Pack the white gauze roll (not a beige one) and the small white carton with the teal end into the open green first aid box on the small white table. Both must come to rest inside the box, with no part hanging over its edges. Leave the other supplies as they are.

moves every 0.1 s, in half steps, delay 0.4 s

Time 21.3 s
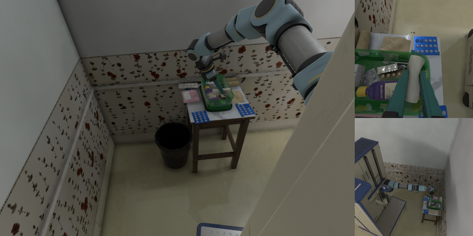C544 R550651456552586504507500400021e564548394

hold
hold
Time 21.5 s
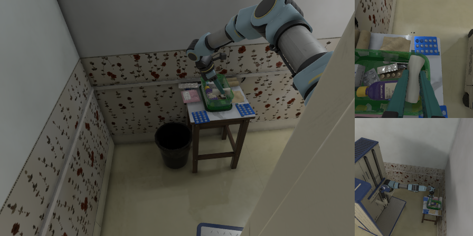C544 R550651456552586504507500400020e564548394

hold
hold
hold
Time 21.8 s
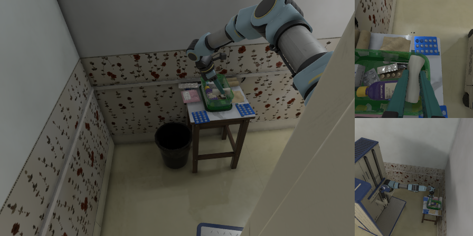C544 R550651456552586504507500400020e564548394

hold
hold
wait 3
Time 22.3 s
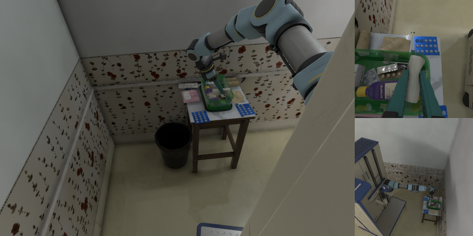C544 R550651456552586504507500400020e564548394

hold
hold
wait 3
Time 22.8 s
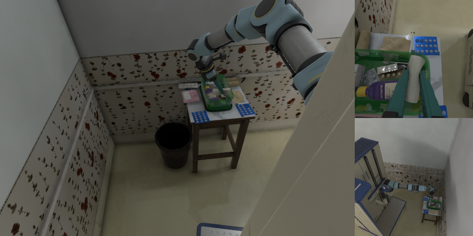C544 R550651456552586504507500400021e564548394

hold
hold
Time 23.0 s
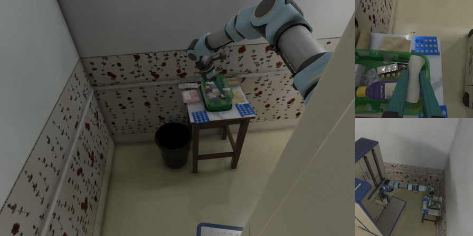C544 R550651456552586504507500400020e564548394

hold
R499510501
R499524504
R499536504
R500538503
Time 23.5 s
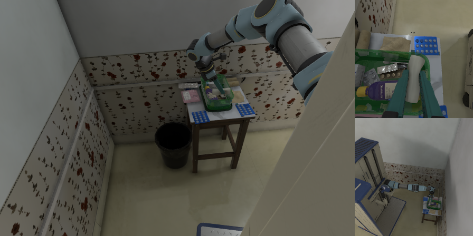C544 R550651456552586504507500400020e564548394

R500534500
R500522500
